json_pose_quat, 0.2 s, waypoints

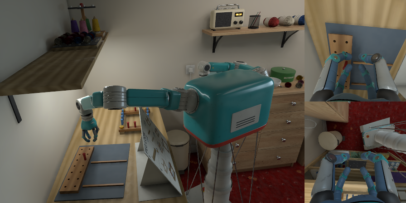R 367 -136 147, -2 1 -100, -50 87 2, 40, tips 0 -27 123, 27 0 123, 0 26 123, -26 0 123. L 301 676 115, 0 0 -100, 41 -91 0, 27, tips 0 20 123, 20 0 123, 0 -20 123, -20 0 123. Base. Camera -718 775 792, 81 -38 -44, -45 -89 -5
{"right": {"position": [0.367, -0.136, 0.147], "rotation": [0.009, 0.257, -0.966, -0.008], "gripper": 0.040, "thumb": [0.000, -0.027, 0.123], "index": [0.027, 0.000, 0.123], "middle": [0.000, 0.026, 0.123], "ring": [-0.026, 0.000, 0.123]}, "left": {"position": [0.301, 0.676, 0.115], "rotation": [0.002, -0.978, -0.210, -0.001], "gripper": 0.027, "thumb": [0.000, 0.020, 0.123], "index": [0.020, 0.000, 0.123], "middle": [0.000, -0.020, 0.123], "ring": [-0.020, 0.000, 0.123]}, "base": [0.000, 0.000, 0.000]}

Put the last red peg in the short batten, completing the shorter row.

{"right": {"ring": [-0.027, 0.000, 0.123]}, "left": {"position": [0.271, 0.714, 0.110], "rotation": [0.001, -0.978, -0.210, -0.002], "ring": [-0.021, 0.000, 0.123]}, "base": [0.000, 0.000, 0.001]}
